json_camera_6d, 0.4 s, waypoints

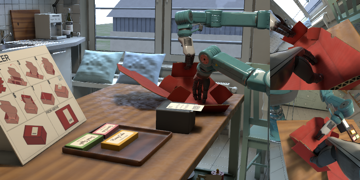R 240 -107 1808, -5 83 55, 10 55 -83, 0, tips 15 40 123, 21 51 124, 7 51 124. L 279 36 1663, -1 98 21, 23 21 -95, 42, tips 15 -18 124, 21 -75 125, 4 -75 125. Base. Camera 1253, 0 -98 -21
{"right": {"position": [0.240, -0.107, 1.808], "rotation": [0.994, -0.019, 0.110, 0.102, 0.555, -0.826], "gripper": 0.000, "thumb": [0.015, 0.040, 0.123], "index": [0.021, 0.051, 0.124], "middle": [0.007, 0.051, 0.124]}, "left": {"position": [0.279, 0.036, 1.663], "rotation": [0.973, -0.042, 0.225, 0.229, 0.206, -0.951], "gripper": 0.042, "thumb": [0.015, -0.018, 0.124], "index": [0.021, -0.075, 0.125], "middle": [0.004, -0.075, 0.125]}, "base": [0.000, 0.000, 0.000]}

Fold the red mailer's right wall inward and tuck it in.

{"right": {"position": [0.237, -0.084, 1.844], "rotation": [0.996, -0.019, 0.091, 0.086, 0.562, -0.822], "gripper": 0.000, "thumb": [0.018, 0.075, 0.103], "index": [0.019, 0.030, 0.112], "middle": [0.005, 0.040, 0.119]}, "left": {"position": [0.280, 0.044, 1.664], "rotation": [0.973, -0.045, 0.226, 0.230, 0.201, -0.952], "gripper": 0.043, "thumb": [0.015, -0.018, 0.124], "index": [0.021, -0.076, 0.126], "middle": [0.004, -0.076, 0.125]}, "base": [0.000, 0.000, -0.001]}
